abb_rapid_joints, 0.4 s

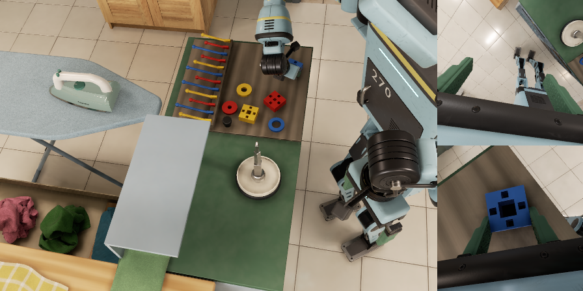R joints 91 68 -124 124 80 -92 25, 182 -403 28, -49 -34 -80, -57 82 0, 56. L joints -12 145 39 83 140 -99 27, 401 312 519, 0 0 -100, 0 -100 0, 110. Torso joints 515. Base. Camera 698 519 1323, -10 -49 -87, -93 37 -10
T_ROB_R: MoveAbsJ [91.3,68.2,-124.1,124.1,79.7,-92.4,25.4], vmax, fine, tool0;
T_ROB_R: g_MoveTo 55.9;
T_ROB_L: MoveAbsJ [-11.9,144.7,38.8,83.3,139.8,-99.4,26.5], vmax, fine, tool0;
T_ROB_L: g_MoveTo 110.0;
Set_torso [515.1];
Set_base [0.0,0.0,0.0];

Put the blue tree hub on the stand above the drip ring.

T_ROB_R: MoveAbsJ [95.0,68.8,-120.9,126.6,84.8,-97.2,26.8], vmax, fine, tool0;
T_ROB_R: g_MoveTo 46.3;
T_ROB_L: MoveAbsJ [-12.1,144.8,38.7,83.2,139.8,-99.4,26.4], vmax, fine, tool0;
Set_base [0.0,0.1,0.0];
